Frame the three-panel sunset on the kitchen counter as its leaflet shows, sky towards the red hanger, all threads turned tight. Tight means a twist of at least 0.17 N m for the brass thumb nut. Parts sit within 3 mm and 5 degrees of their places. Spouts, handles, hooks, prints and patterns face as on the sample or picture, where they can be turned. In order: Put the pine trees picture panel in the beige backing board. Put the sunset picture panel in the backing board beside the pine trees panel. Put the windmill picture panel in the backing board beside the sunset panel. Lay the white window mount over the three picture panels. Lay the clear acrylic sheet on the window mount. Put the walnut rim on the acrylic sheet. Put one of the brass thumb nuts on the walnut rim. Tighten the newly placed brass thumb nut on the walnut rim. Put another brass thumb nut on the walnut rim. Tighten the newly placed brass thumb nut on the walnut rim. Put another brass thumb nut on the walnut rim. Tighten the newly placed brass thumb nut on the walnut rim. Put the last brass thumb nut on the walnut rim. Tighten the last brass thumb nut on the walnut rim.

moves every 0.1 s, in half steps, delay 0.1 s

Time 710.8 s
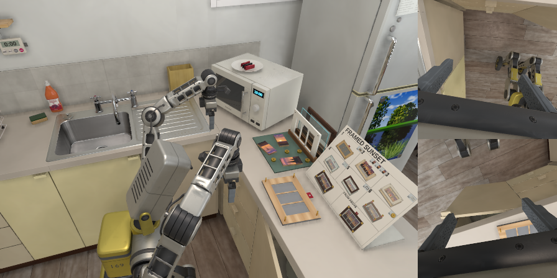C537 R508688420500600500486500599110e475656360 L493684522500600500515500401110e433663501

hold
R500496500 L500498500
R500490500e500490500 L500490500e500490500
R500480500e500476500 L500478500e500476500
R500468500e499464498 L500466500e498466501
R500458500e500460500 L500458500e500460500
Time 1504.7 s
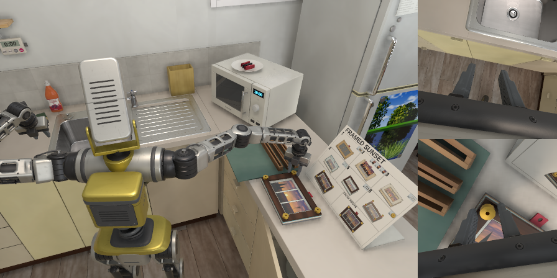C537 R595744496500600500590500457035e525678486 L308685499486587547596500527040e292654407

R499500498500384500500e503496501
R500500500500384500500
R498500501500382500500
R499500498500382500500
R500500500500382500500e497496499
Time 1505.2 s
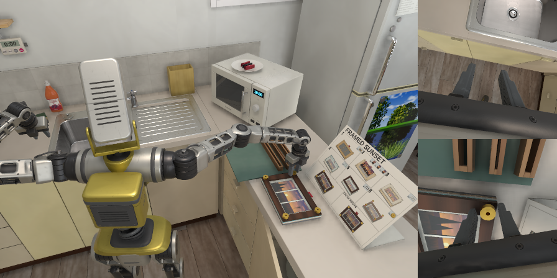C537 R595745496500600500580500561035e525678486 L308685499486587547596500528040e292654407

R500500500500382500500
R500500500500382500500
R502500499500382500500e501496497
R500500500500382500500
R500500500500384500500
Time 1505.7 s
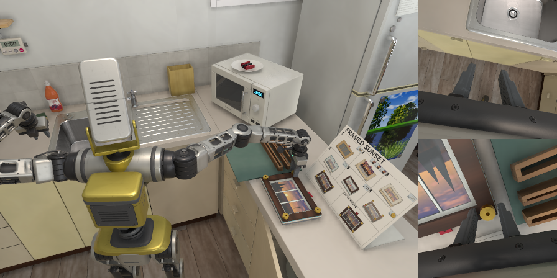C537 R595745496500600500482500598035e525677486 L308685499486587547596500528040e292654407

R500500500499384498500e497496503
R500500500500382500500
R500500500500382500500
R502500499500382500500e501496497
R500500500500382500500
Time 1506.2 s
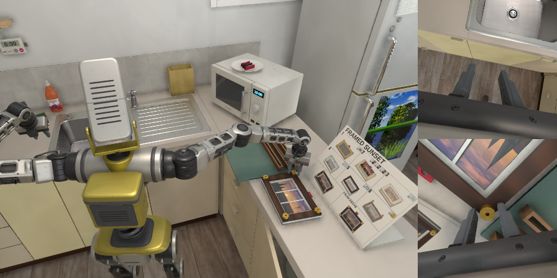C537 R595745496500600500404500529035e525677486 L308685499486587547596500527040e292654407

R500500500500382500500
R500500500500384500500
R501500502502384499500e502494499
R500500500501386497494
R500500500499404498500
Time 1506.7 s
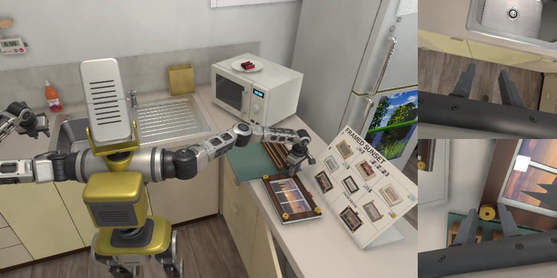C537 R596745496500600501430500428035e526676485 L308685499486587547596500527040e292654407

R500500500500428500494
R500500500500460500500
R500500500500486500494
hold
hold
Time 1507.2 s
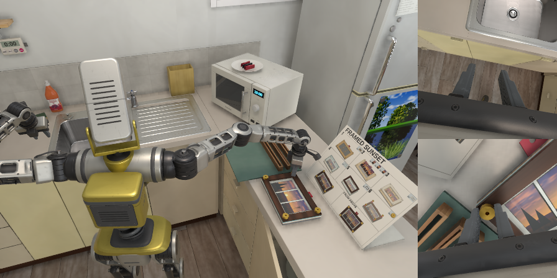C537 R595745496500600501469501405024e525676486 L308685499486587547596500527040e292654407

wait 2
R502500499500528500500e501492497
R502500499500558500500
R500500500500586500500
R499500498500606500500
R499500498500616500500
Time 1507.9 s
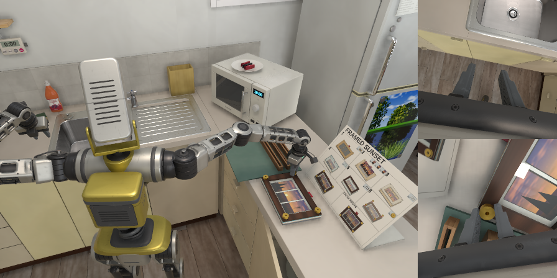C537 R595745496500600501428501431024e525676486 L308685499486587547596500527040e292654407

R499500498501618502500e499498498
R499500498501618502500
R499500498501618502500
R499500498499618503500
R497500499499618503500e499498498
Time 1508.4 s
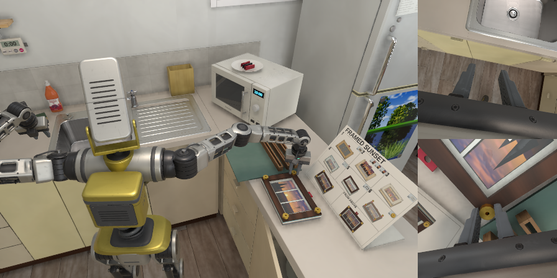C537 R596745496501600501406500533024e525677486 L308685499486587547596500528040e292654407

R497500499501618502500
R497500499501618502500
R497500499501618502500
R497500499501618502500
R497500499501618502500e497498499
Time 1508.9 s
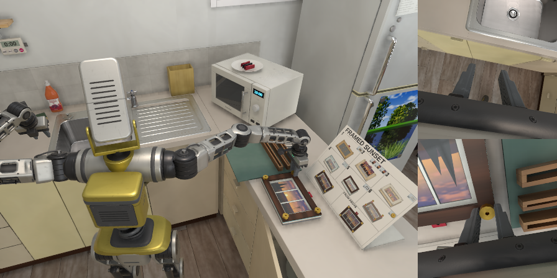C537 R596745496500600500487500599024e525678486 L308685499486587547596500528040e292654407

R498500501501618502500
R498500501503620501500
R498500501502618499500e497498503
R498500501500618500500 Le499504498
R501500502500618500500
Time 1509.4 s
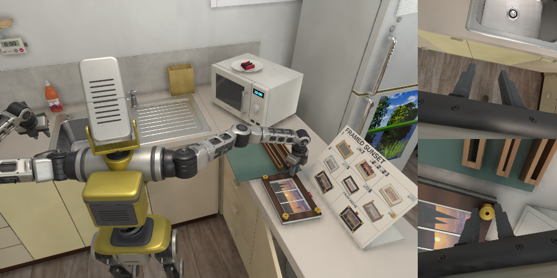C537 R595745496500600500583500556024e525678486 L308685499486587547596500527040e292653407

R501500502500618500500e502500499
R501500502500618500500
R501500502500618500500
R501500502502618499500
R501500502502618499500e503496501
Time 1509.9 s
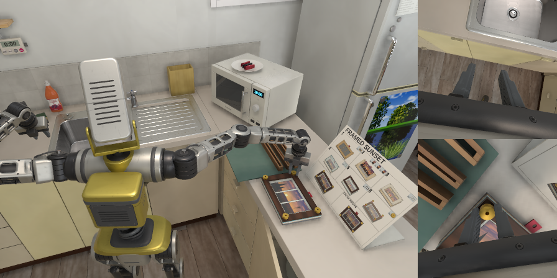C537 R595745496500600500587500451024e525679486 L308685499486587547596500528040e292654407

R503500501500614500500
R503500501501596502500
R500500500502570499500
R500500500502536499500
R500500500500508500510
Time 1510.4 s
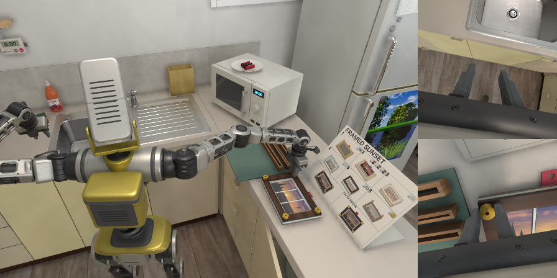C537 R595745496500600500521500402024e525679486 L308685499486587547596500527040e292654407

R500500500500478500500
R500500500500452500500
R500500500500426500500
R500500500500406500500
R500500500500400500500
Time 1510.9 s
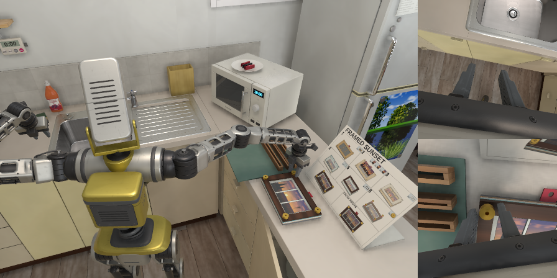C537 R595745496500600500558500419034e524679486 L308685499486587547596500527040e292654407

R499500503500398500500
R498500501500398500500
R500500500500400500494e500496500
R500500500500416500500
R500500500500438500494
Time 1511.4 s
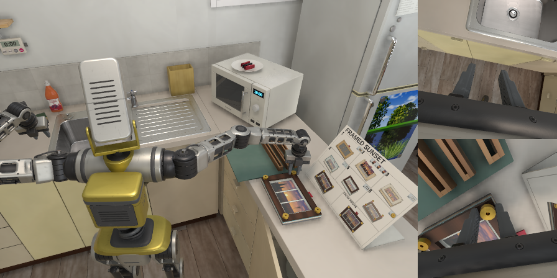C537 R595745496500600500600500498028e524680486 L308685499486587547596500528040e292654407

R500500500500466500500
R500500500500488500494
hold
hold
R500502500500534500500
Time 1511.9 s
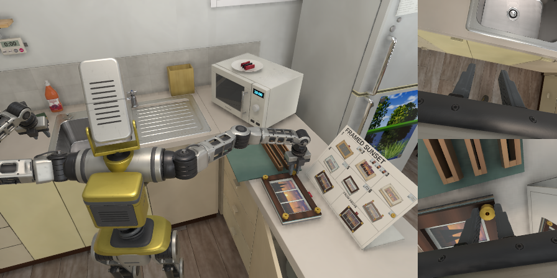C537 R595745496500600500598500520024e524680486 L308685499486587547596500527040e292654407

R500502500500570500500
R500504500500596500500e500500500
R500506500501608502500
R500506500501602502500
R500508500500584500500
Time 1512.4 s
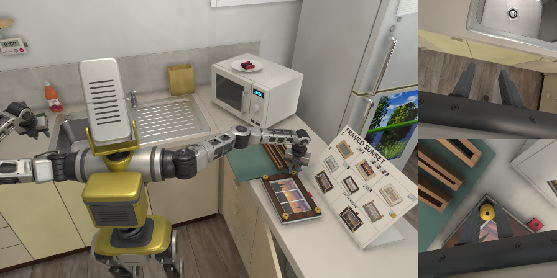C537 R595745496500600500586500448024e525680486 L308685499486587547596500527040e292654407

R500508500500550500500
hold
hold
hold
R500506500500512500500
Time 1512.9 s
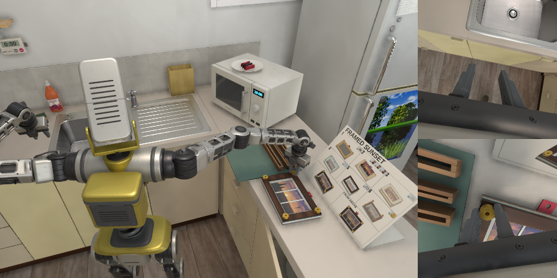C537 R595745496501600500566500425024e524681486 L308685499486587547596500527040e292654407

R500506500501524502500
R500506500501528502500e501498497
R500506500500526500500
R500506500500518500500
hold
